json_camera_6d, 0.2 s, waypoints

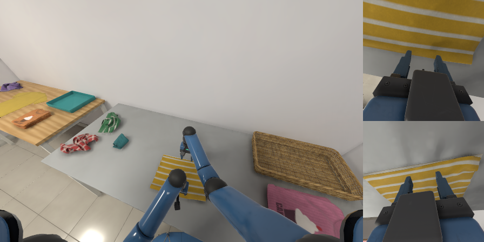R 38 255 837, -4 84 55, 97 15 -17, 58. L -11 392 680, 2 67 74, 97 15 -17, 57. Base. Head 0 42. Camera 1601, 0 -74 -67
{"right": {"position": [0.038, 0.255, 0.837], "rotation": [0.226, -0.525, 0.820, 0.973, 0.153, -0.171], "gripper": 0.058}, "left": {"position": [-0.011, 0.392, 0.680], "rotation": [0.227, -0.727, 0.648, 0.974, 0.154, -0.168], "gripper": 0.057}, "base": [0.000, 0.000, 0.000], "head": [0.000, 0.734]}

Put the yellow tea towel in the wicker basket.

{"right": {"position": [0.038, 0.258, 0.839], "rotation": [0.226, -0.525, 0.820, 0.973, 0.153, -0.171], "gripper": 0.058}, "left": {"position": [-0.010, 0.394, 0.683], "rotation": [0.227, -0.727, 0.648, 0.974, 0.154, -0.168], "gripper": 0.058}, "base": [0.000, 0.000, 0.000], "head": [0.000, 0.736]}
